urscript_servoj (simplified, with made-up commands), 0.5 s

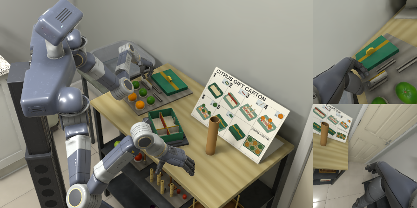R joints 83 67 -50 108 69 -97 8, 422 -407 1241, 0 0 -100, 100 0 0, 96, tips 15 -12 123, 21 106 124, 4 106 125, -13 107 122, -28 104 102. L joints 6 43 74 80 -10 -72 -59, 447 536 970, 0 0 -100, -93 -38 0, 13, tips 16 -33 124, 23 -61 126, 6 -61 125, -10 -40 66, -21 -39 59. Torso joints 749. Base. Camera 215 -1300 2335, 12 75 -65, 99 -15 0
right: servoj([1.4442, 1.1682, -0.8677, 1.8841, 1.1963, -1.6897, 0.1361])
right: rq_move(0)
right: set_thumb([0.015, -0.012, 0.123])
right: set_index([0.021, 0.106, 0.124])
right: set_middle([0.004, 0.106, 0.125])
right: set_ring([-0.013, 0.107, 0.122])
right: set_little([-0.028, 0.104, 0.102])
left: servoj([0.1055, 0.7485, 1.2922, 1.3916, -0.1660, -1.2627, -1.0365])
left: rq_move(221)
left: set_thumb([0.016, -0.033, 0.124])
left: set_index([0.023, -0.061, 0.126])
left: set_middle([0.006, -0.061, 0.125])
left: set_ring([-0.010, -0.040, 0.066])
left: set_little([-0.021, -0.039, 0.059])
set_torso([0.749])
set_base([0.000, 0.000, 0.0000])

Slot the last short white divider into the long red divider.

left: servoj([0.1056, 0.7079, 1.3061, 1.3324, -0.1261, -1.1902, -1.0496])
left: set_thumb([0.016, -0.033, 0.125])
left: set_ring([-0.010, -0.040, 0.065])
set_base([0.000, 0.000, 0.0001])
